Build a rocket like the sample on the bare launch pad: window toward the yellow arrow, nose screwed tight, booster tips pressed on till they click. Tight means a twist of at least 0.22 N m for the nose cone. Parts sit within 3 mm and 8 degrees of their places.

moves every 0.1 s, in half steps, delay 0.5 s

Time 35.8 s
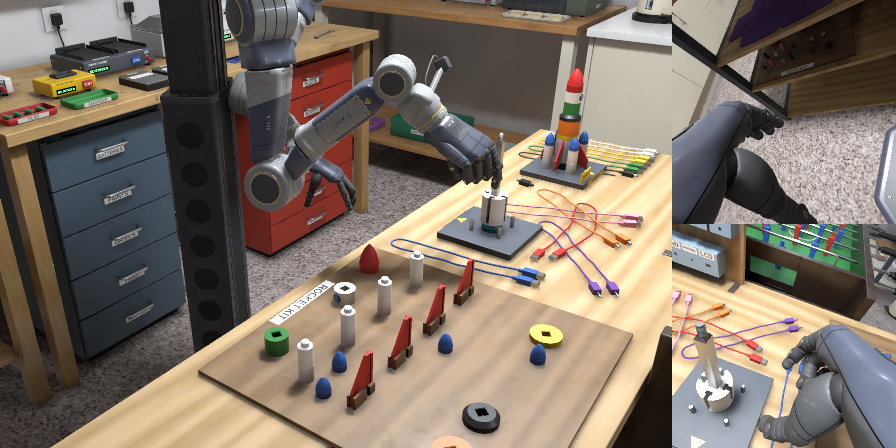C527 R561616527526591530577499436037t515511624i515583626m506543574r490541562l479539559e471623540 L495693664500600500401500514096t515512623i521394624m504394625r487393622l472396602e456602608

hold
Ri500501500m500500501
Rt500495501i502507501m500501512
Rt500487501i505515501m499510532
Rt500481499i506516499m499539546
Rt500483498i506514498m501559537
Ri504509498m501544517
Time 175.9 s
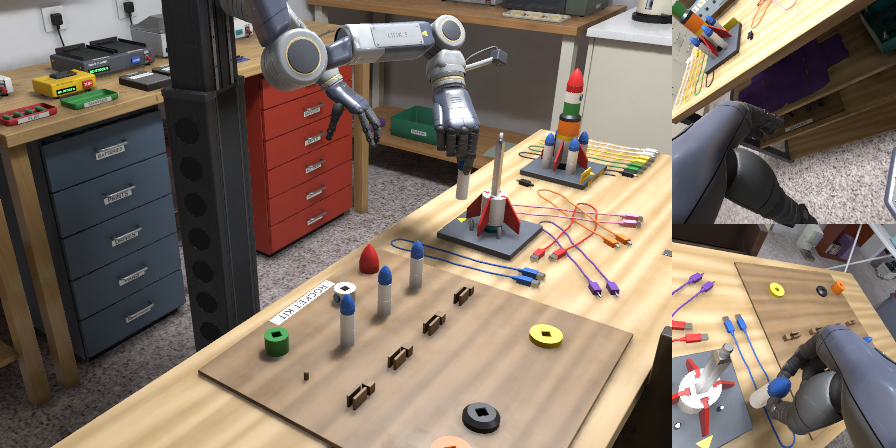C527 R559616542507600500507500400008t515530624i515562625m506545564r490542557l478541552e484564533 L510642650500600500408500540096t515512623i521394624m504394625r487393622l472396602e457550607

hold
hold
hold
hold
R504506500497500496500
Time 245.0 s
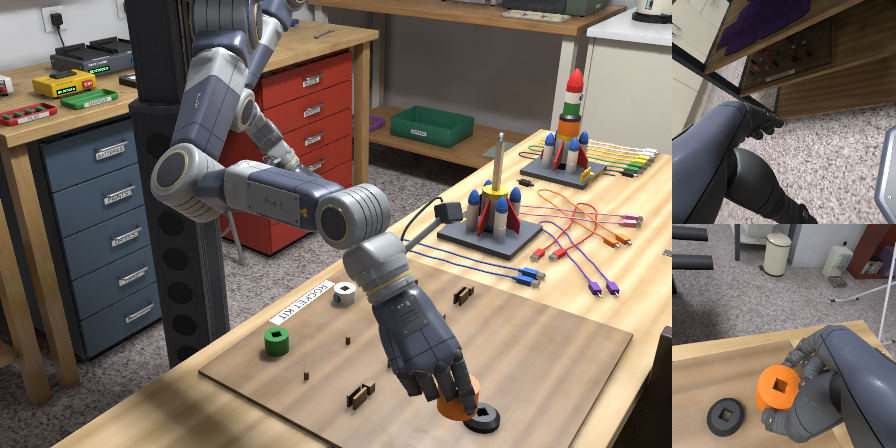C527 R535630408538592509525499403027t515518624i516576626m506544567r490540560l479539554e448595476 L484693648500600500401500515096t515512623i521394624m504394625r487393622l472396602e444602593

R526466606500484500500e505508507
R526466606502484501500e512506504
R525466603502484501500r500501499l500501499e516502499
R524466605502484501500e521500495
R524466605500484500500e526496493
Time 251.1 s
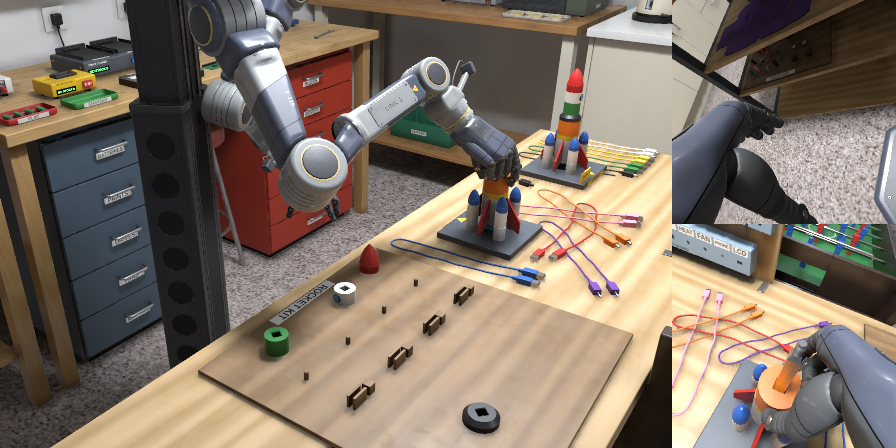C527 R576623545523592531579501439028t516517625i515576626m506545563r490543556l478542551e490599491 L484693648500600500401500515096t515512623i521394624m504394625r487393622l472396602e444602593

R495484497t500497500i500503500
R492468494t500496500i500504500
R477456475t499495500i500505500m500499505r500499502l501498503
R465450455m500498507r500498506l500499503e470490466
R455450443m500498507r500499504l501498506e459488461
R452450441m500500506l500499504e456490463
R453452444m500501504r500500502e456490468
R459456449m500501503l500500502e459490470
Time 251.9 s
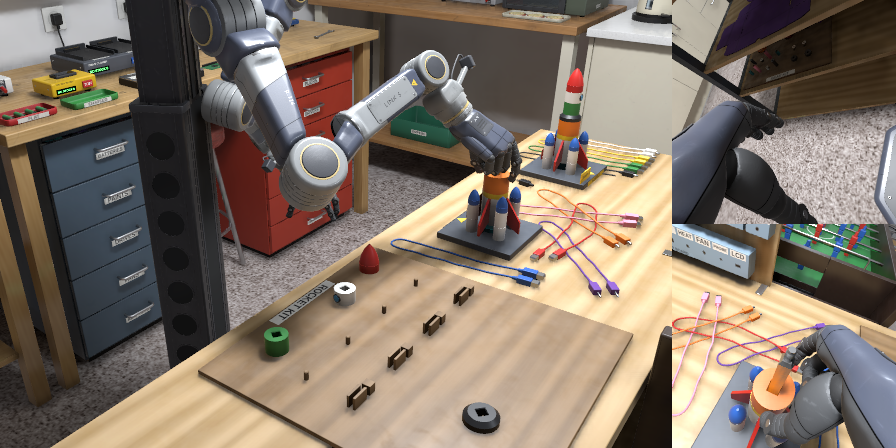C527 R574619544523592531579501439034t516513625i515580626m506545563r490543556l478542551e491598491 L484693648500600500401500515096t515512623i521394624m504394625r487393622l472396602e444602593

R468466461r500500502
R480478474r500500502l501500502
R489488487r500500502
Rr500500502
Rl500499501
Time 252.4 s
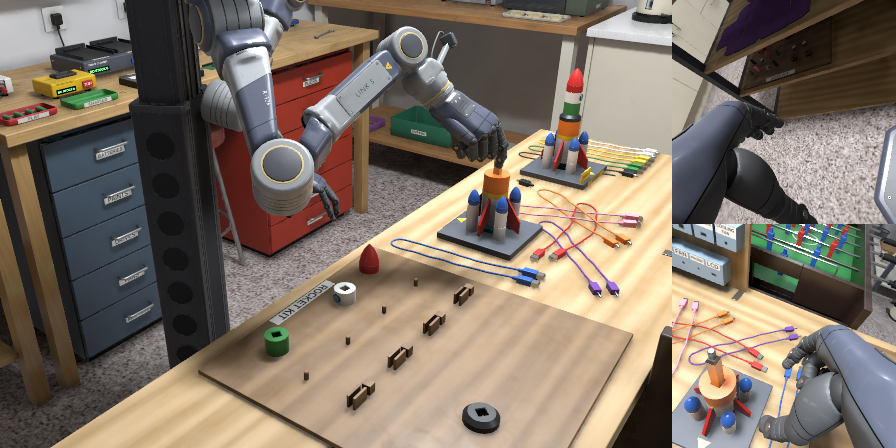C527 R562606528524592531579501438038t515510625i515583626m506543573r490541562l478540557e480596482 L484693648500600500401500515096t515512623i521394624m504394625r487393622l472396602e444602593

Rr500499501
Rr500499501
hold
hold
Ri500501500
Rt500495501i500507501
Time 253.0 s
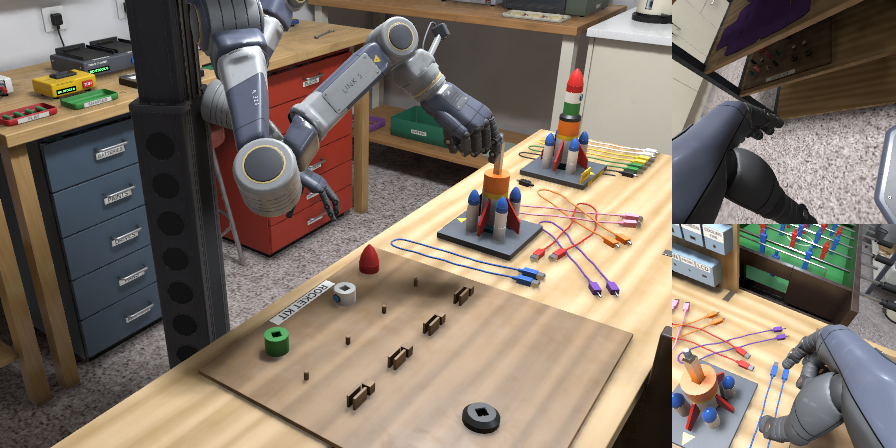C527 R559602523523592531579501439038t515510625i515583626m506544574r490540565l478539560e475595479 L484693648500600500401500515096t515512623i521394624m504394625r487393622l472396602e444602593

Rt500487500i500515500
Rt500481499i500517499
Rt501483497i501515497
hold
Rt500496499
Ri500501500
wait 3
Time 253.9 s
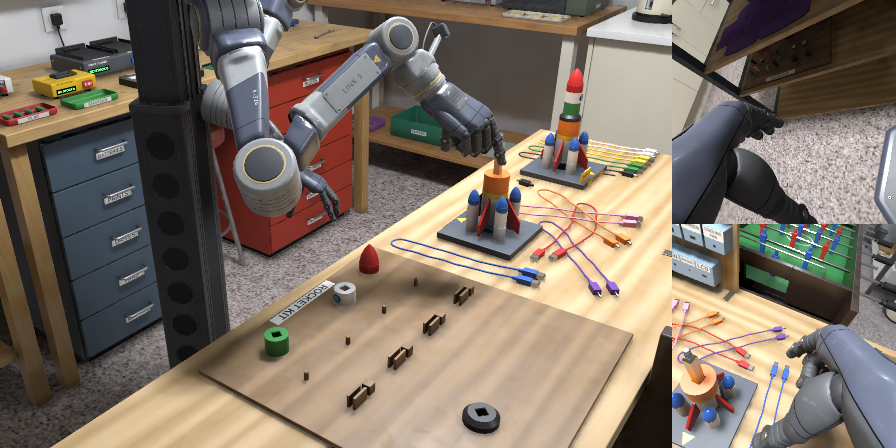C527 R559602523523592531579501439066t515492624i515602625m506544574r490540566l478539560e475595479 L484693648500600500401500515096t515512623i521394624m504394625r487393622l472396602e444602593

R496506482500502500500t500508502i500492502
R492514460501504498500t500511502i500488502
R488524433501508498500t500511501i500488501e436516498
R484530415501510498500t500510498i500488494e423516501
R482534405501510498500t500509494i500489489e422518507
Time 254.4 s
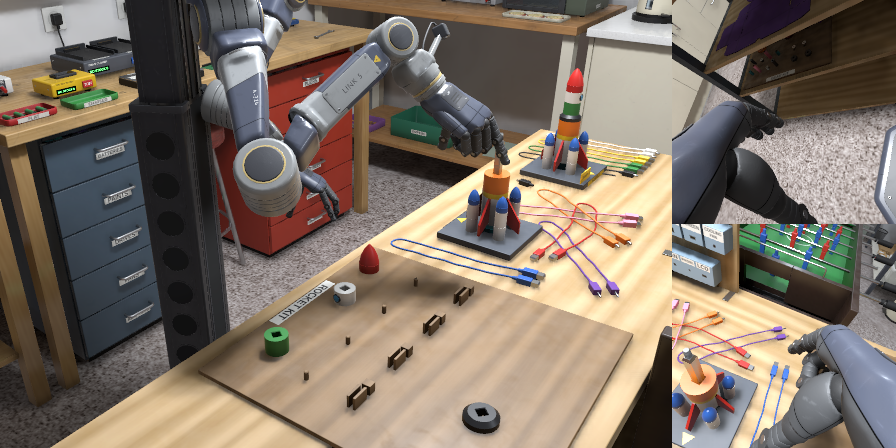C527 R559602523523592531579501439072t515488623i515606624m506544574r490540566l478539560e475595479 L484693648500600500401500515096t515512623i521394624m504394625r487393622l472396602e444602593

R483536403501510498500t500510488i500495493e430518513
R483536403500510500500t500504494i500497493e439514513
R483534403500512500500t500503493e449508512
R483534403501512498500t500502499i500497499e456506511
R483536403501512498500t500507498i500495500m500500498r500500498l501501498e463504510
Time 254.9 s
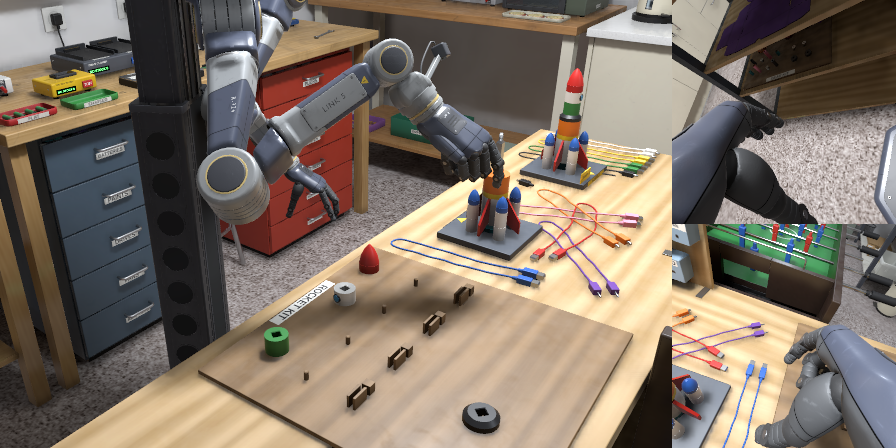C527 R556608507526592530575501434047t515503624i515587622m506544574r490540566l478539560e462598479 L484693648500600500401500515096t515512623i521394624m504394625r487393622l472396602e444602593

R483536403501512498500t500501498i500500499m500500501r500500501l501500500e471502508
R485534404499512497500m500500501r500500501e479500505
R484534401499512497500m500500501r500500501l500500501e486498502
R484534401500510500500e492494498
R483534403500510500500e497492494
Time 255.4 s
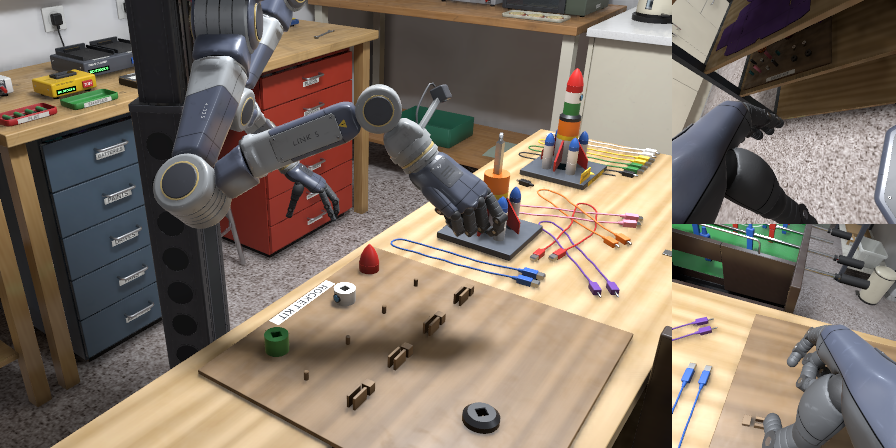C527 R552618480530591529568501427036t515512614i515581614m506544574r490540566l478539560e446601482 L484693648500600500401500515096t515512623i521394624m504394625r487393622l472396602e444602593

R485532404499512497500e500490491
R485532404499512497500e506490488
R485534404499512497500e512488486
R486538409499512497500e517488484
R489540418498510499500
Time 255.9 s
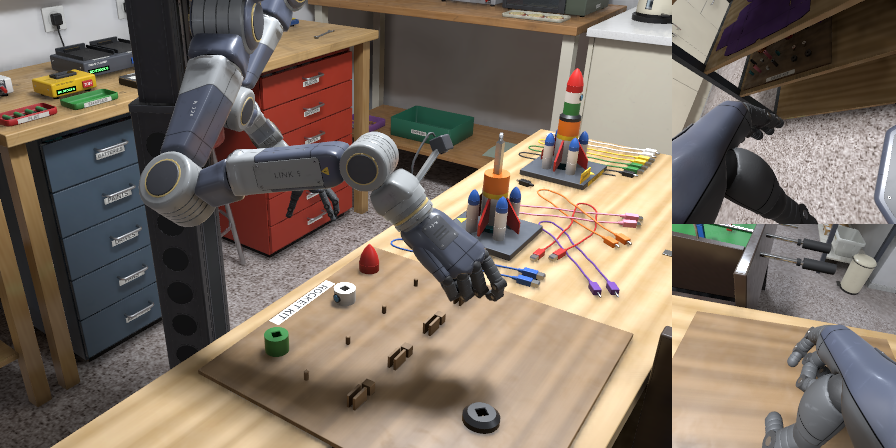C527 R548628452533591526560501420035t515512612i515581613m506544574r490540566l479539560e441601483 L484693648500600500401500515096t515512623i521394624m504394625r487393622l472396602e444602593

R496540444
R502534470
R503518490498502499500
R500504500
hold
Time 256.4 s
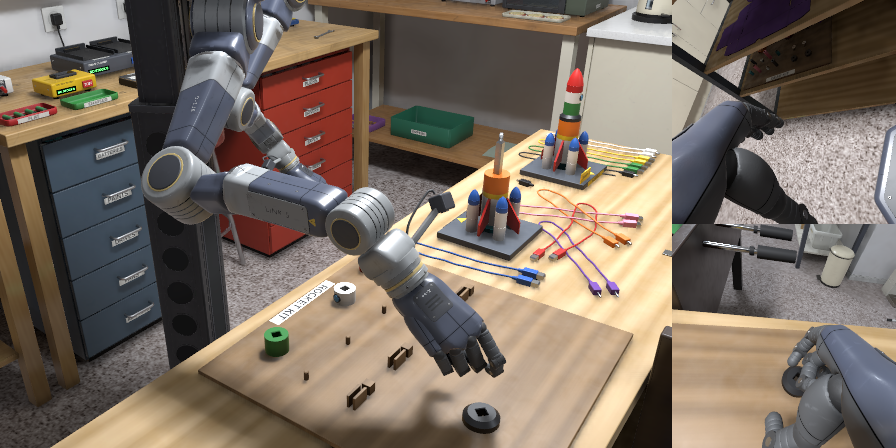C527 R544639426537590523552501414035t515512612i515581613m506544574r490540566l479539560e444597479 L484693648500600500401500515096t515512623i521394624m504394625r487393622l472396602e444602593

R499498502500500500500
hold
hold
hold
hold
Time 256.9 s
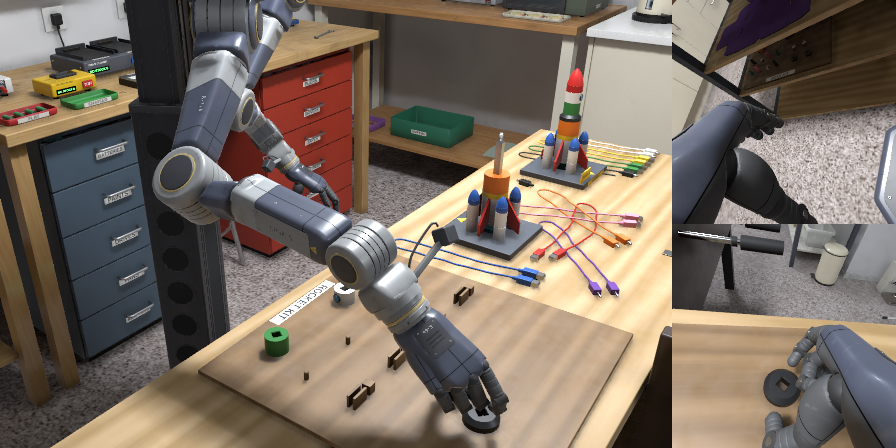C527 R544645419538590522550500413035t515512612i515581613m506544574r490540566l479539560e448597478 L484693648500600500401500515096t515512623i521394624m504394625r487393622l472396602e444602593

hold
R500496504
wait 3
R503502495500506500500
R506508488500510500500
R509522487500510500500
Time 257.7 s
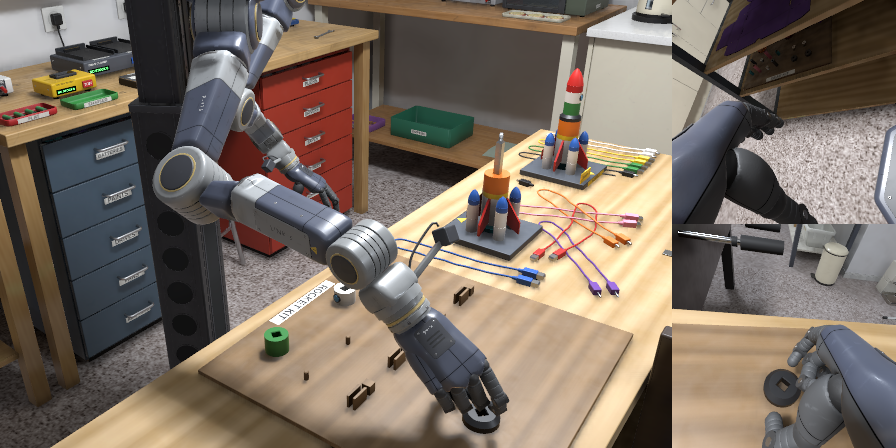C527 R544645420538590522550500413035t515512612i515581613m506544574r490540566l479539560e448597478 L484693648500600500401500515096t515512623i521394624m504394625r487393622l472396602e444602593

R506534488500508500500
R503532495
R500520500498502499500
R497510501
hold
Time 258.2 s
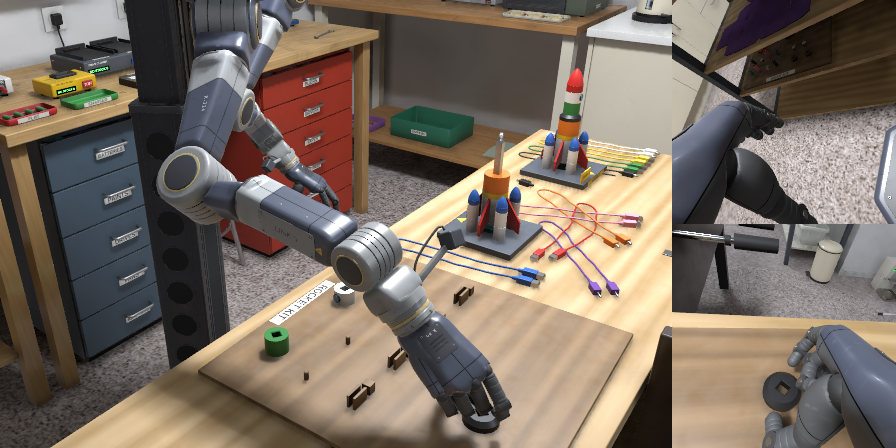C527 R545646418539590520546500411035t515512612i515581613m506544574r490540566l479539560e450597477 L484693648500600500401500515096t515512623i521394624m504394625r487393622l472396602e444602593

hold
Rt499499500
Ri499501500
R498500504t498499500
hold
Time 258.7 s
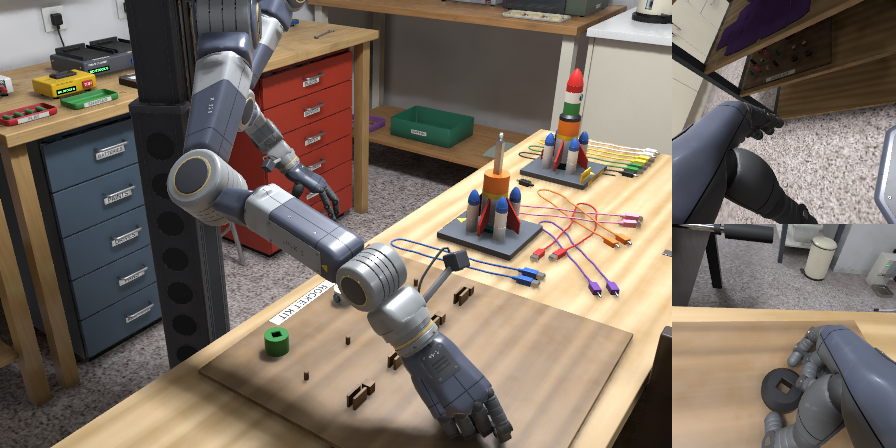C527 R546653416539590519544500410035t516512612i516581613m506544574r490540566l479539560e453598478 L484693648500600500401500515096t515512623i521394624m504394625r487393622l472396602e444602593

hold
R499502502t500504495i501496495
R499504502t501509496i501493497
Rt500503500i500497500m500500499r500500499l500500499
Rt500503499i500498499m500500497r500500497l500500497
Rt500501499i500498498
Rm500500497r500500497l501500497
Rm500500497r500500497l501501498
R499494502t501505498i501496498m500500497l500501498
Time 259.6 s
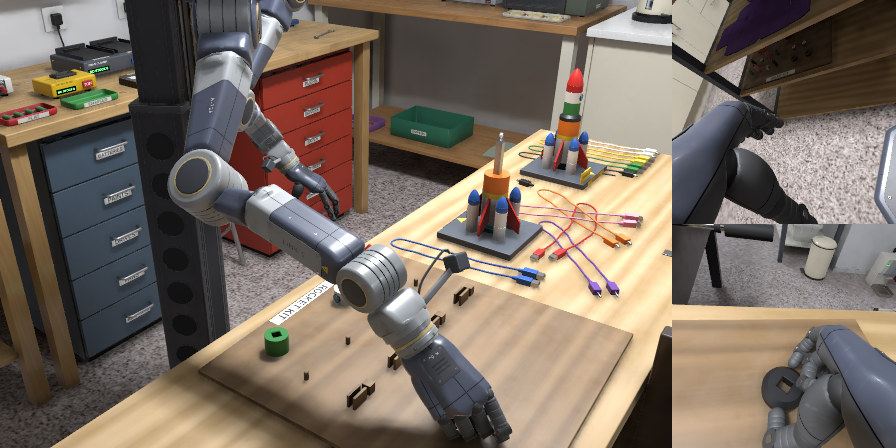C527 R546653416539590519543500410028t516517608i516577609m506544574r490540566l479539560e453598478 L484693648500600500401500515096t515512623i521394624m504394625r487393622l472396602e444602593

R498476504i501496499m500500497r500501498l500501498
R498456508m500500497e487488491
R504446531500494500500t500503499r500501498e479490493
R511448562500488500500e477500501
R516468587500482500500i500496499e479514514
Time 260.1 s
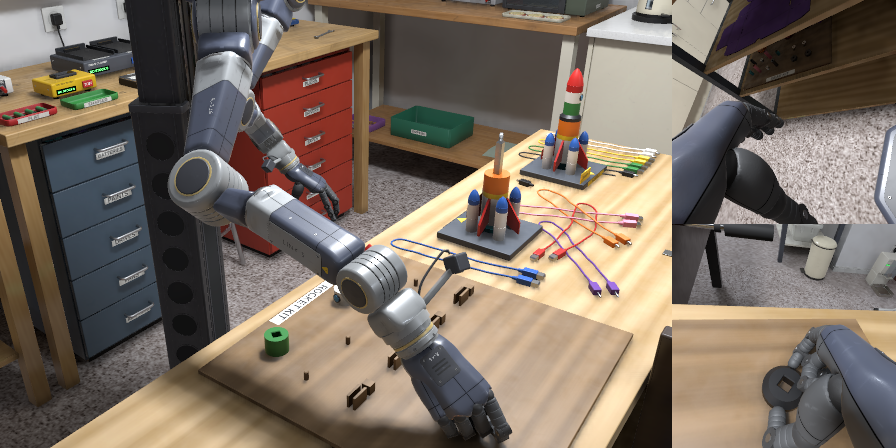C527 R546653416539590519543500410028t516517607i516576608m506544569r490540562l479540556e453598478 L484693648500600500401500515096t515512623i521394624m504394625r487393622l472396602e444602593

R521488599500480500500e485520519
R522500606502478501500e489522521
R520500605502478501500e492520520
R522498606500478500500e496520521
R522498604501478498500e499518520
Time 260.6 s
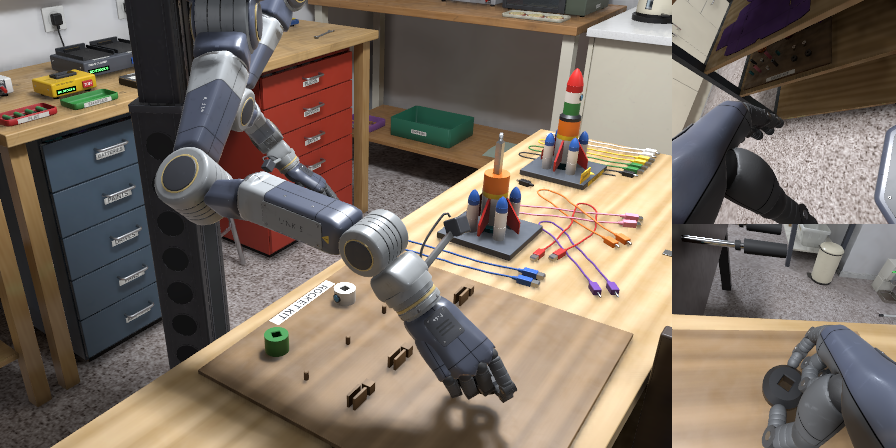C527 R548643425538590521548500413026t516519607i516576608m506544566r490541559l479540554e449597478 L484693648500600500401500515096t515512623i521394624m504394625r487393622l472396602e444602593

R520500605501478498500e501516519
R520498605500480500500e505514516
R520498605500480500500e509514514
R521500603502478501500
R521500603502478501500
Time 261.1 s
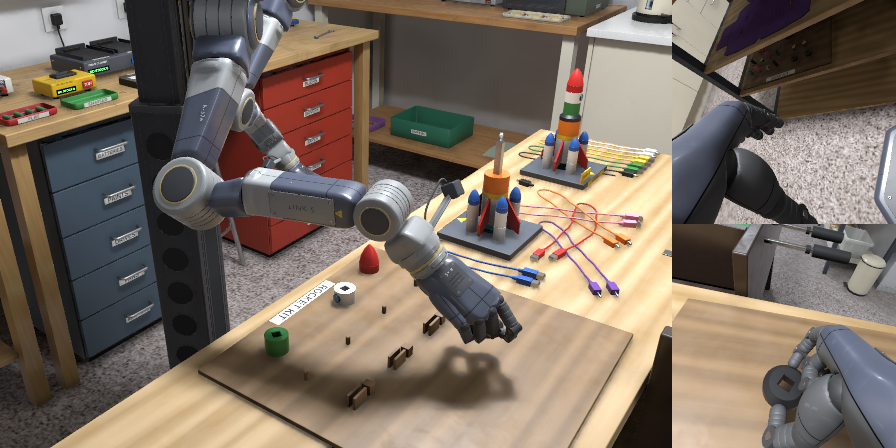C527 R554642453533590528565500424026t516519607i516576608m506544566r490541559l479540554e446603484 L484693648500600500401500515096t515512623i521394624m504394625r487393622l472396602e444602593

R522498606500478500500
R522498606500480500500e523508508
R520498605500480500500e527504505
R519498602501480498500e531504505
R518500595501480498500
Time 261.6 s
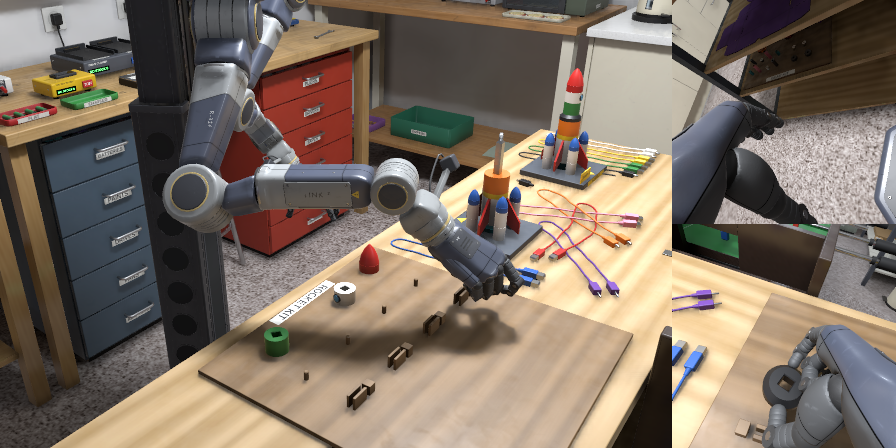C527 R560643481527590534579500438026t516519607i516576608m506544566r490541559l479540554e447607488 L484693648500600500401500515096t515512623i521394624m504394625r487393622l472396602e444602593

R515498575500484500500
R510498550500490500500
R504498527
hold
hold
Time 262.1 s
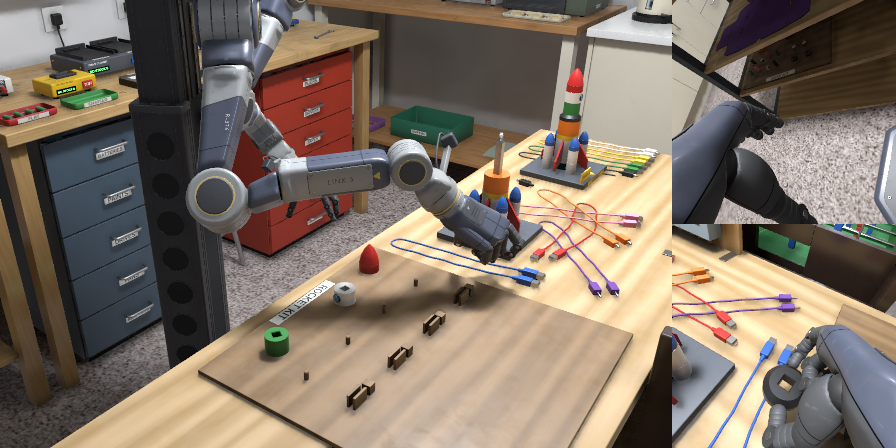C527 R566643510520590539589500454026t516519607i516576608m506544566r490541559l479540554e454609491 L484693648500600500401500515096t515512623i521394624m504394625r487393622l472396602e444602593

hold
hold
hold
hold
R498500499
hold
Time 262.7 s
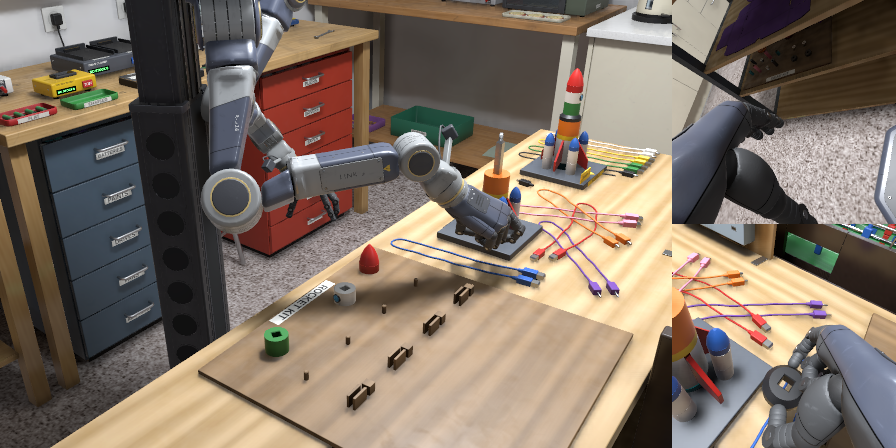C527 R568643519517590540592500460026t516519607i516576608m506544566r490541559l479540554e459610492 L484693648500600500401500515096t515512623i521394624m504394625r487393622l472396602e444602593

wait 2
R499494502 L499498502
R499488502e500488496 L499490502e500490500
R496478503e499476497 L497478501e500478500
R496468503e500466500 L497468501e502466501
R499458502e500460500 L499460502e500460500
R499450502e503456499 L499452502e498456499
R497444501e502456496 L499448502e497454496
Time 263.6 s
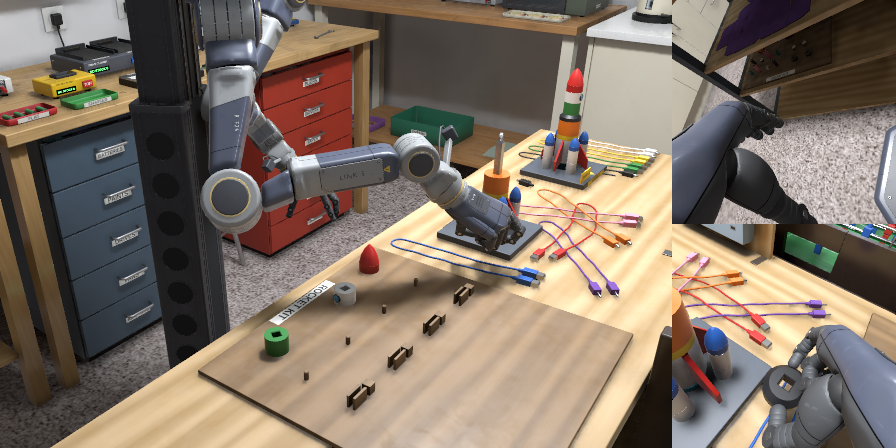C527 R568643518517590540592500460026t516519607i516576608m506544566r490541559l479540554e459610492 L484693648500600500401500515096t515512623i521394624m504394625r487393622l472396602e444602593

R497450501e501458498 L497452501e499456497
R499458502e500460500 L497458501e500458500
R499458502e500460500 L499460502e500460500
R499460502e500460500 L499462502e502462501
R496458503e500460500 L499460502e500460500
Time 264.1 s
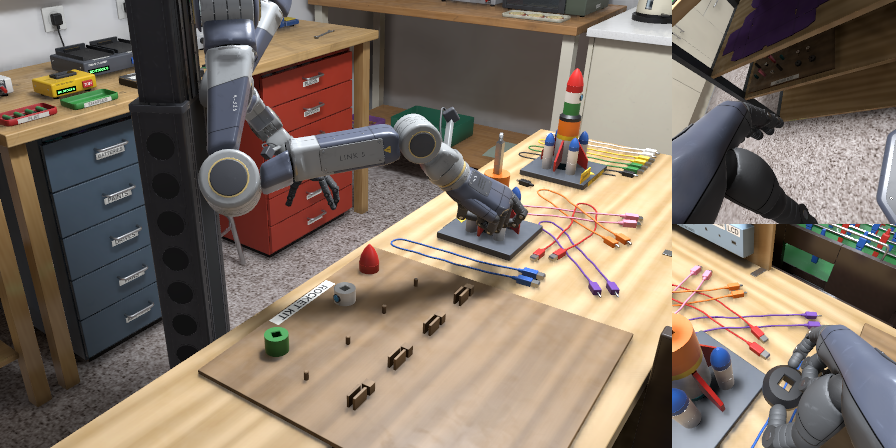C527 R568633518517590540592500460026t516519607i516576608m506544566r490541559l479540554e459601491 L484683648500600500401500515096t515512623i521394624m504394625r487393622l472396602e444593593

R496460503e499460502 L499462502e499460502
R497458501e500458500 L499460502e500460500
R499456502e500458500 L499458502e500460500
R499458502e500460500 L499460502e500460500
R498460504e500460500 L497462501e500460500
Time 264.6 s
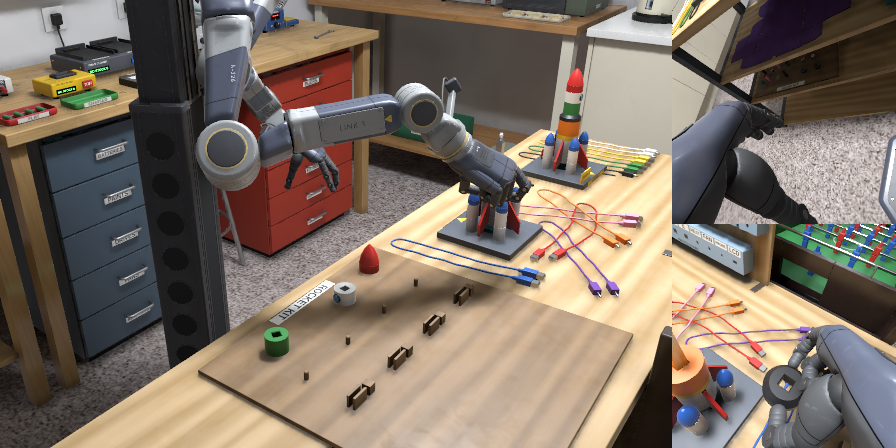C527 R568621518517590540592500460026t516519607i516576608m506544566r490541559l479540554e459590491 L484671648500600500401500515096t515512623i521394624m504394625r487393622l472396602e444581593

R496460503e500460500 L499462502e500460500
R497460501e500460500 L499460502e500460500
R499458502e500460500 L499460502e500460500
R499456502e502460501 L497458501e500458500
R497458501e500460500 L497460501e500460500
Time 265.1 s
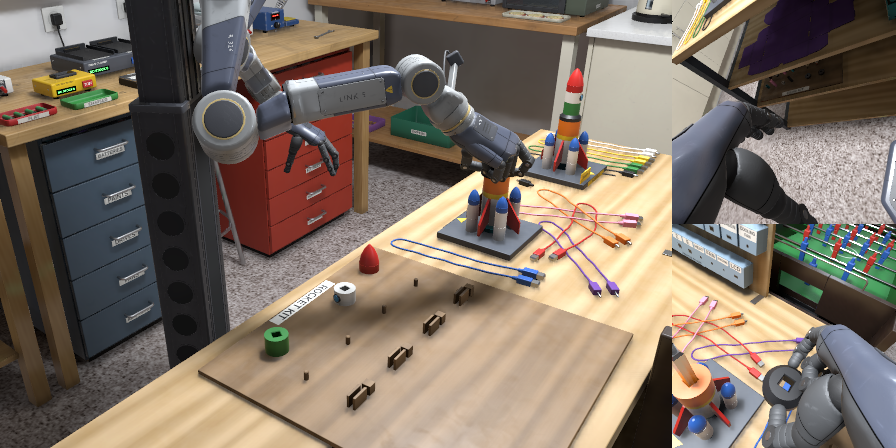C527 R568610518517590540592500460026t516519607i516576608m506544566r490541559l479540554e459578491 L484660648500600500401500515096t515512623i521394624m504394625r487393622l472396602e444570593

R496460503e500460500 L499462502e500462500
R498464504e499462502 L499466502e501464503
R499474502e498464504 L499474502e504466505
R499486502e498478504 L497486501e503480504
hold
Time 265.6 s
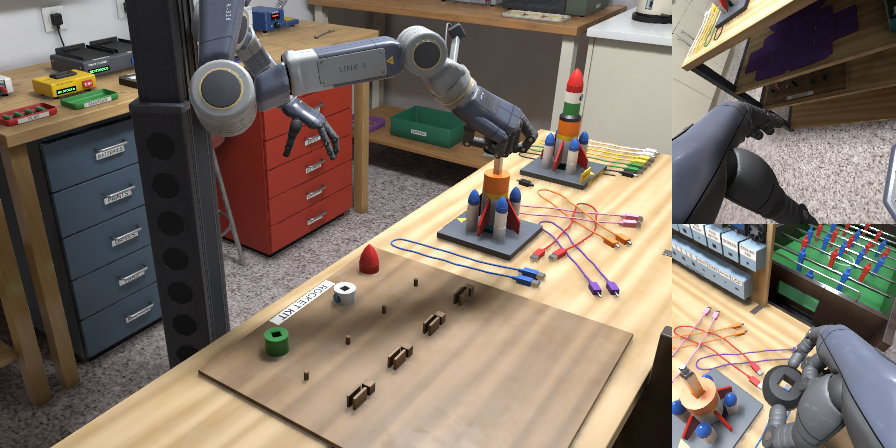C527 R568599518517590540592500460026t516519607i516576608m506544566r490541559l479540554e459567491 L484649648500600500401500515096t515512623i521394624m504394625r487393622l472396602e444559593

hold
hold
hold
R496496503
R498498512
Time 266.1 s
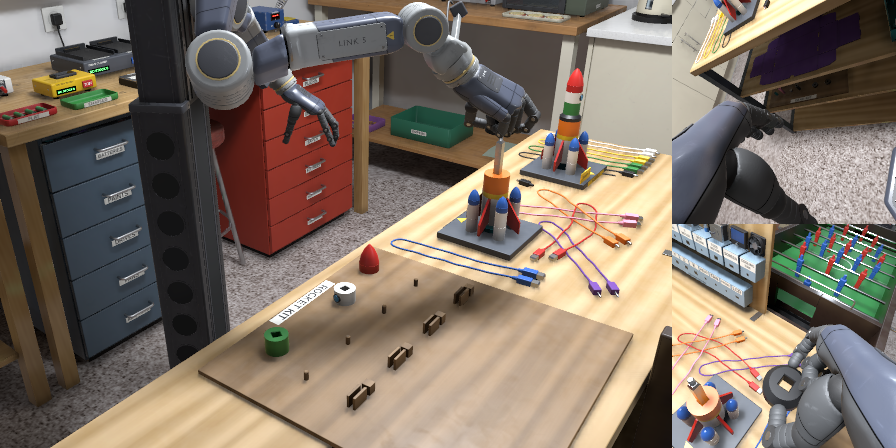C527 R568591518517590540592500460026t516519607i516576608m506544566r490541559l479540554e459558491 L484642648500600500401500515096t515512623i521394624m504394625r487393622l472396602e444550593

R503506533 L498500504
R509514557
R514522582498498499500
R515526584e529516531 L499500502
R512528563e524510524
R508522536e514506516
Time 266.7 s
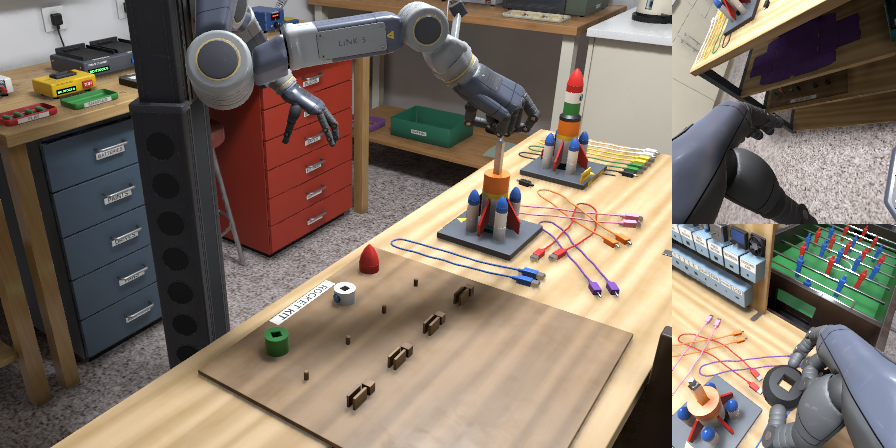C527 R568591519517590540592500460026t516519607i516576608m506544566r490541559l479540554e459559492 L484641648500600500401500515096t515512623i521394624m504394625r487393622l472396602e444550593

R502510514
hold
hold
hold
hold
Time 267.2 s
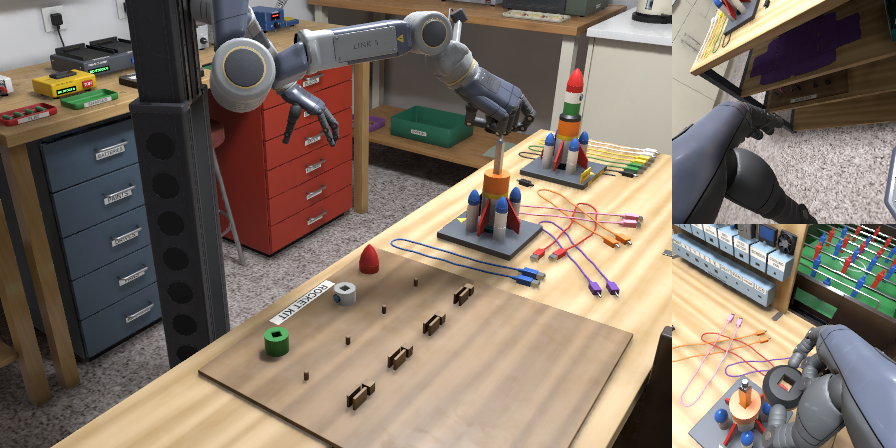C527 R572598537517590540592500461026t516519607i516576608m506544566r490541559l479540554e466562499 L484642648500600500401500515096t515512623i521394624m504394625r487393622l472396602e444551593

R506500519
R514504534
R515510540501502498500
R512514533501502498500
R505520521
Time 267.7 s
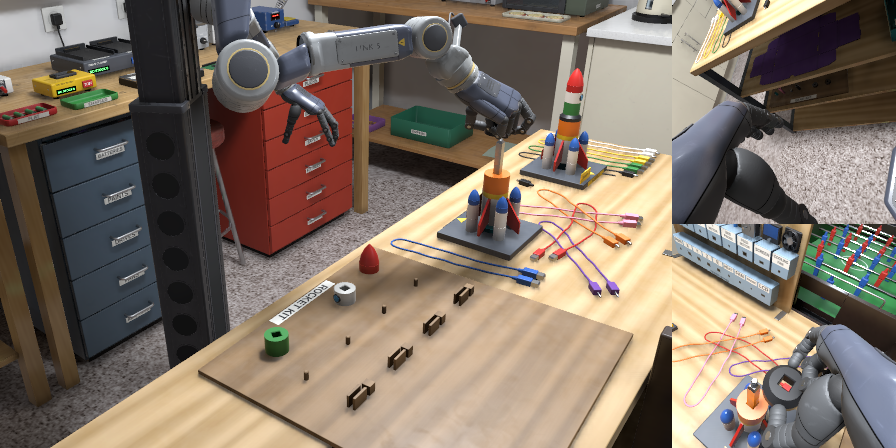C527 R573599538517590540592500461026t516519607i516576608m506544566r490541559l479540554e466563500 L484642648500600500401500515096t515512623i521394624m504394625r487393622l472396602e444550593

R501522507
R497522501
R496520500
R497520501e501500498
R499524502
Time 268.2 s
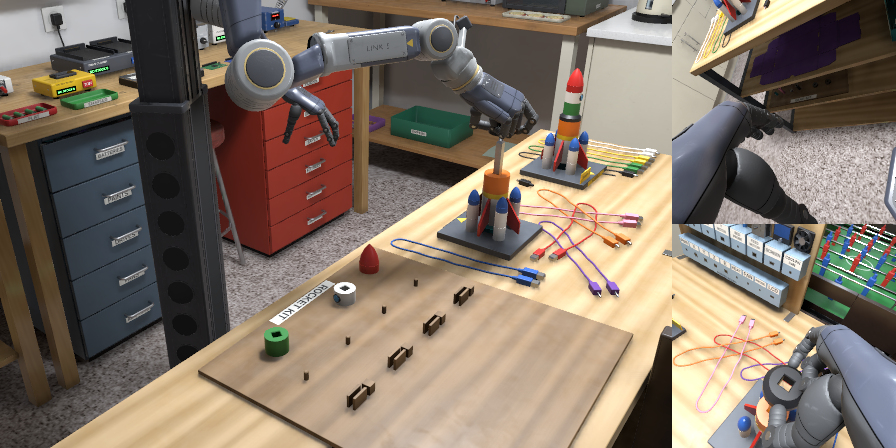C527 R577603546518590540592500460026t516519607i516576608m506544566r490541559l479540554e471564503 L484642648500600500401500515096t515512623i521394624m504394625r487393622l472396602e444550593

R500536500
R497546501
R497546501
R497542501
R497530501
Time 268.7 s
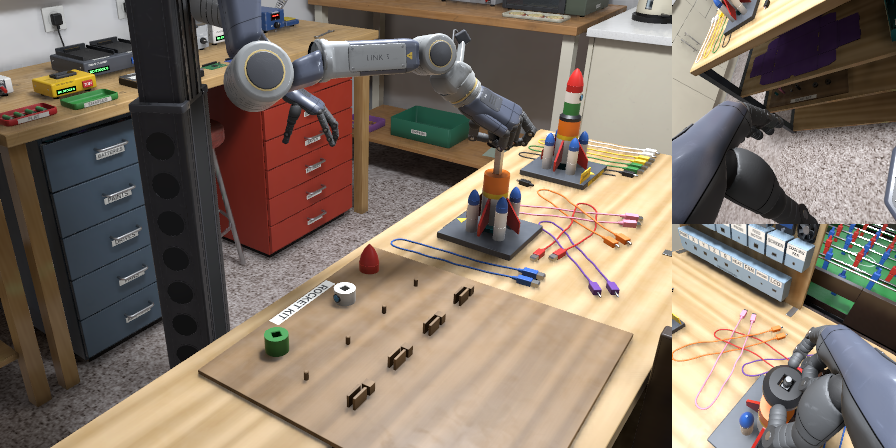C527 R576608546518590540592500460026t516519607i516576608m506544566r490541559l479540554e471564504 L484642648500600500401500515096t515512623i521394624m504394625r487393622l472396602e444551593

R497518501
hold
hold
hold
R499500502499500502500
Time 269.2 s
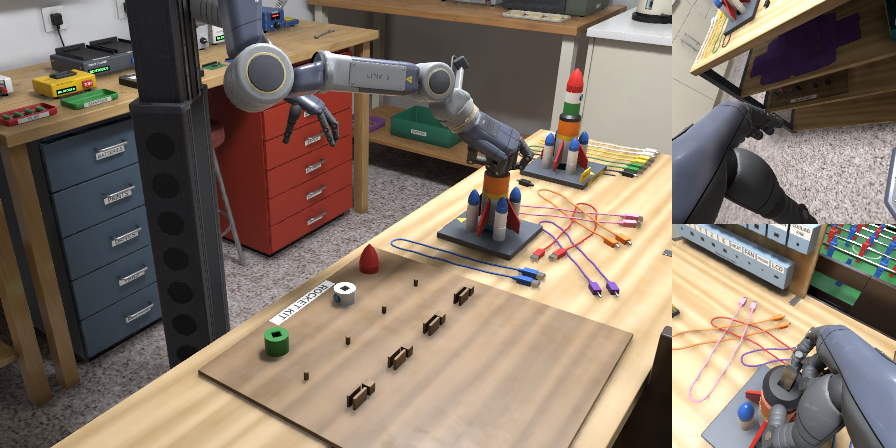C527 R576620546518590540592500460026t516519606i516576608m506544566r490541559l479540554e470565507 L484642648500600500401500515096t515512623i521394624m504394625r487393622l472396602e444551593

hold
hold
hold
Rt499501500i500498500
Rt499500500i500499500
Rt500499500i500501500
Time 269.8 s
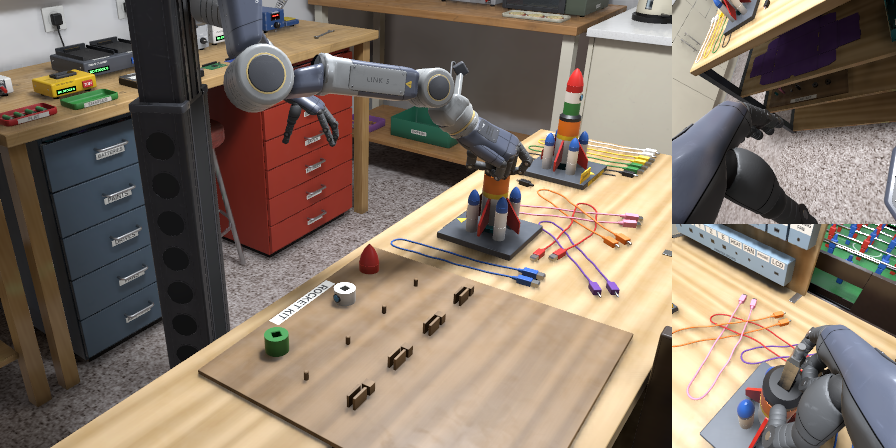C527 R576622546517590540592500460026t516519606i516576608m506544566r490541559l479540554e470566507 L484642648500600500401500515096t515512623i521394624m504394625r487393622l472396602e444551593

R497496501t500497501i500503501
R496484498t499496503i499504503
R495470493t499494506i499505506m500500502r500500502l500500501e495496488
R488460476m500500505r500500503l500500503e483494480
R480458456m500500506r500500504e470494475
R474458446m500500505l500500503e464494474
R476460447m500500503e466492474
R481470459m500500502r499500502e478492477
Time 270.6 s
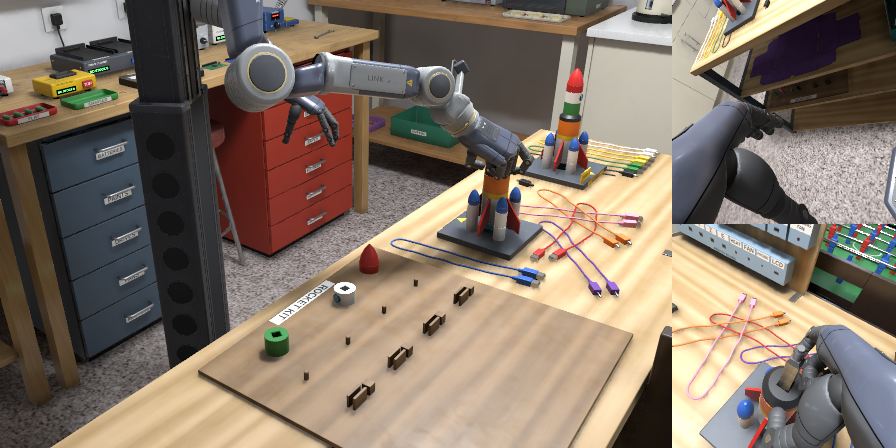C527 R576621546517590540592500460031t516516608i516580610m506544566r490541559l479540554e470566507 L484642648500600500401500515096t515512623i521394624m504394625r487393622l472396602e444551593

R486480475l500499501e486492484
R492490489r500500502
Rr500499501
Rr500499501l501500501
Rl501500501
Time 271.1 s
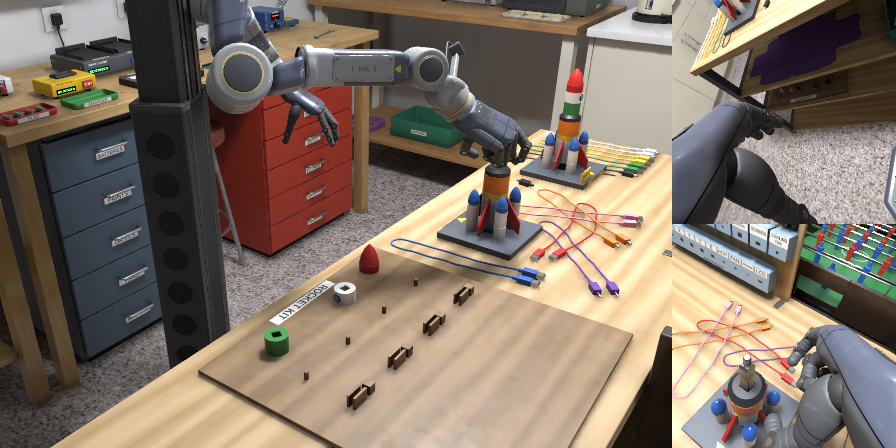C527 R571610535518590540592500460037t515511613i515583614m506543573r490541563l478540558e463564501 L484642648500600500401500515096t515512623i521394624m504394625r487393622l472396602e444551593

hold
hold
Rt500499501i500501501m500500501
Rt501495506i501506507m499501512
Rt503488510i503514510m499510532
Rt500482509i507518508m499539546
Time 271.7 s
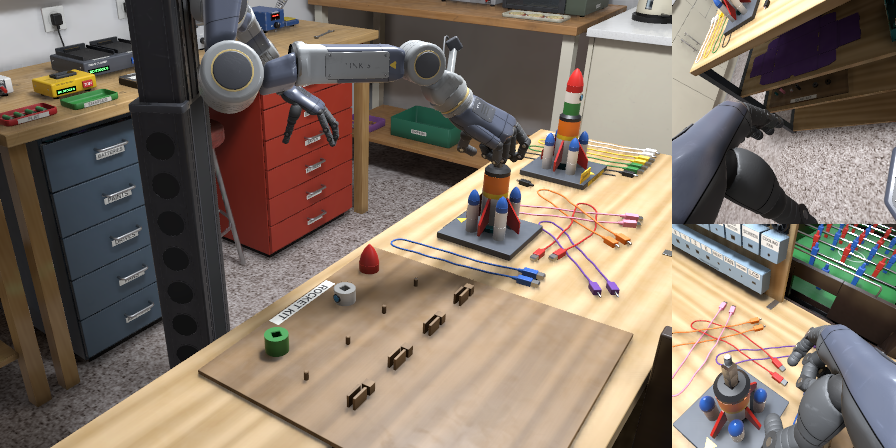C527 R570608531517590540592500460037t515511613i515583614m506544574r490540566l479539560e461563499 L484642648500600500401500515096t515512623i521394624m504394625r487393622l472396602e444550593

Rt498483504i507511504m501559537
Rt501489500i503506500m501551517
Rt500496499i503502499m501525501
Rm501509499
hold
Rm500502500e495508513
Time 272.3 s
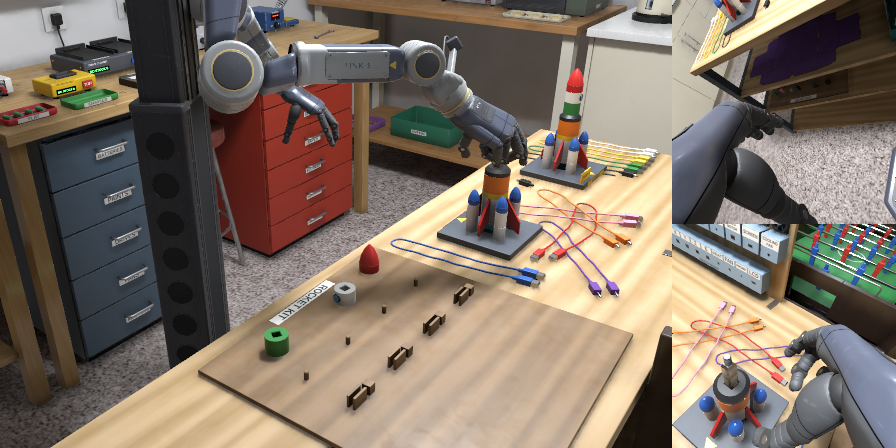C527 R570608531517590540592500460074t516495624i520602625m505566618r490540566l479539560e461563499 L484642648500600500401500515096t515512623i521394624m504394625r487393622l472396602e444550593

R499496502e491520538
Re490526554
R498498504e490524558
Re493520557
Re496518552
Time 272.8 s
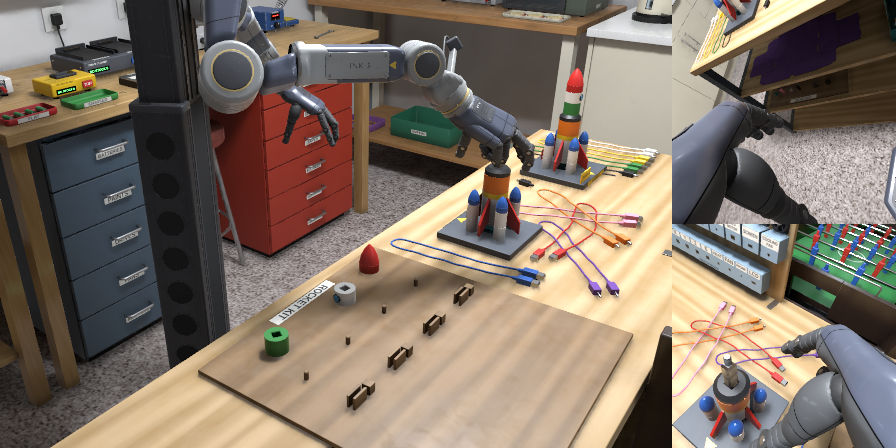C527 R570608531517590540592500460096t516488623i524601626m507606625r490540566l479539560e461563499 L484642648500600500401500515096t515512623i521394624m504394625r487393622l472396602e444550593

Re497514546
Re498510542
R499498502e499508536
Re499506531
Re501504528
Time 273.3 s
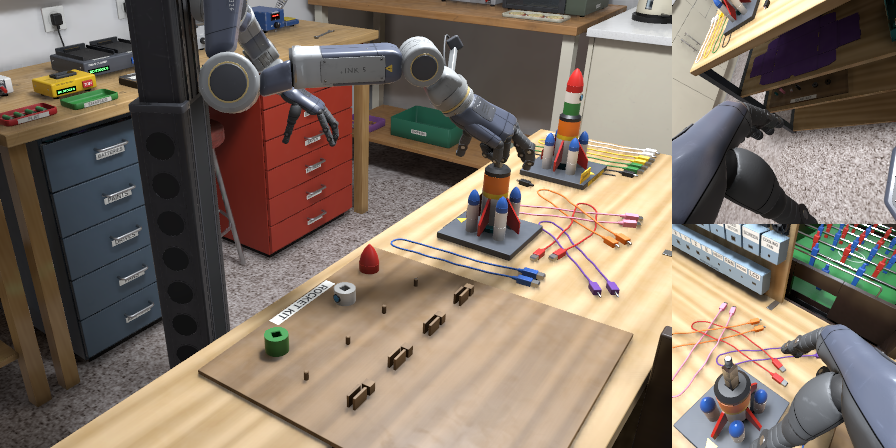C527 R570607531517590540592500460096t516488623i524601626m506606625r490540566l479539560e459570515 L484642648500600500401500515096t515512623i521394624m504394625r487393622l472396602e444551593

Re500504525
R499498502501500498500t500502500i500502499m500499500
R494498490498500499500t499514501i500494499m500490500e498502517
R487496468t499516501i500492499m500488500e495502518
R475498444495498502500t500515501i500492499m500488500
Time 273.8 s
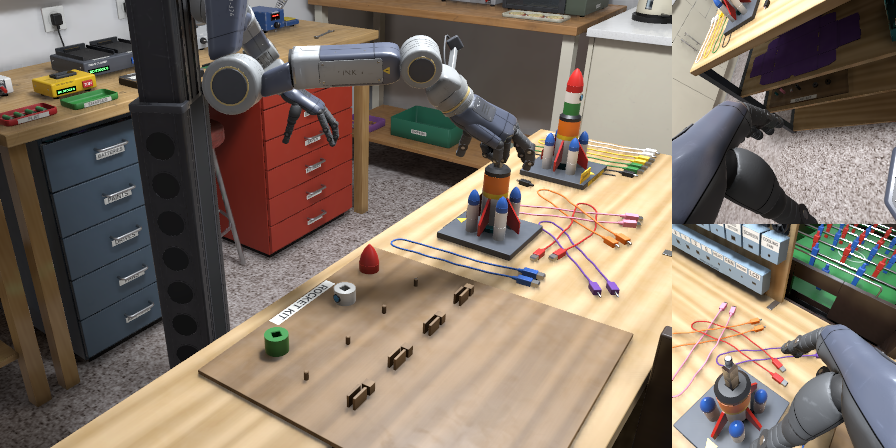C527 R570608531517590540592500460096t516488623i524601626m506606625r490540566l479539560e459571523 L484642648500600500401500515096t515512623i521394624m504394625r487393622l472396602e444551593

R466498419492498503500t500513500i500490499m500488500
R455498409491500504500t500512500i500487500m500488500
R447498407491500504500t500506500i500487500m500488500
R441498410489498503500t500504500i500494500m500495500
R436498415489498503500t500502500i500497500m500495500
